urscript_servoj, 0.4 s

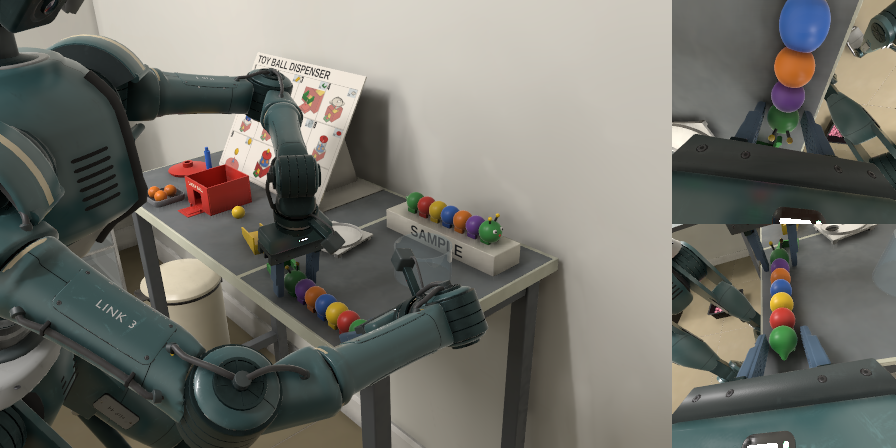R joints 54 19 -63 62 -68 87 -94, 439 -4 21, -51 67 -54, 79 61 0, 45. L joints 76 38 -97 119 -104 93 22, 337 151 20, -9 18 -98, -87 -50 -1, 50. Torso joints 363. Base. Camera 406 -790 574, 0 90 -43, 100 -3 -5
servoj([0.9452, 0.3244, -1.1058, 1.0908, -1.1926, 1.5263, -1.6439]) # right
rq_move(150) # right
servoj([1.3235, 0.6650, -1.6938, 2.0687, -1.8073, 1.6181, 0.3827]) # left
rq_move(139) # left
set_torso([0.363])
set_base([0.000, 0.000, 0.0000])

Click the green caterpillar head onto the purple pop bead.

servoj([0.9489, 0.3367, -1.0991, 1.0991, -1.1872, 1.5279, -1.6358]) # right
rq_move(126) # right
servoj([1.3311, 0.6707, -1.6841, 2.0750, -1.7983, 1.6192, 0.3818]) # left
rq_move(116) # left
set_base([0.000, 0.000, -0.0001])
